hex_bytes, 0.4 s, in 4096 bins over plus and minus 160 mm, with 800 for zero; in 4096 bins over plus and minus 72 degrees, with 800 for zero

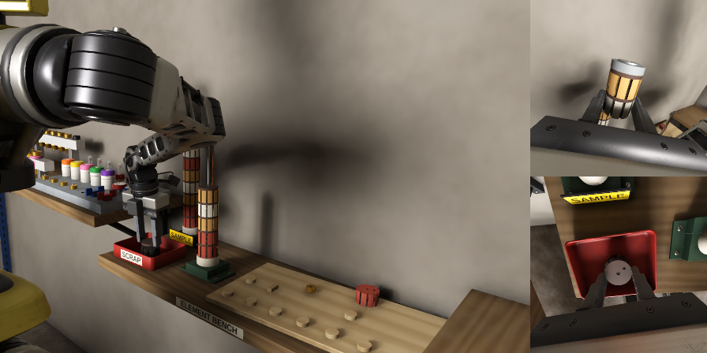R -275 388 1019, 4 100 8, 86 0 -50, 43. L -291 41 1102, 94 0 33, 33 0 -94, 44. Base. Camera 442, 1 21 98, 100 -3 0

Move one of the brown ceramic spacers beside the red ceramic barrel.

644A326EB8147FF6F5B36800800800800800800B02800800800
